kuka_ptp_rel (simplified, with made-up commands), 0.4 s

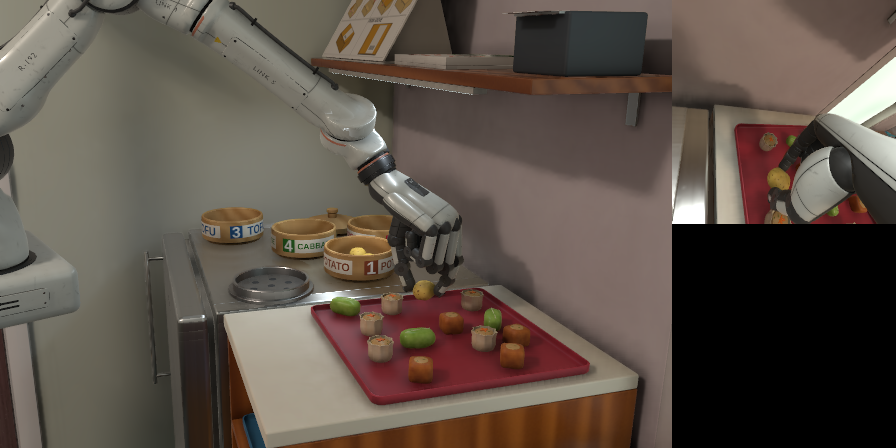R joints 31 37 90 -51 30 58, 650 -417 53, 0 1 -100, 46 -89 -1, 15, tips 21 40 176, 22 92 178, 9 61 95, -14 57 85, -30 57 76. Torso joints 536. Base. Camera -117 -1175 440, 59 77 -26, 79 -61 0

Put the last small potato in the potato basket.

PTP_REL {A1 -4.17, A2 -5.34, A3 1.85, A4 -1.86, A5 7.81, A6 2.01}
GRIP(0.5)
SET_middle({middle_x 0.1, middle_y 0.5, middle_z -1.4})
SET_ring({ring_x -0.8, ring_y 1.7, ring_z -1.0})
SET_little({little_x -0.3, little_y 0.5, little_z -1.0})
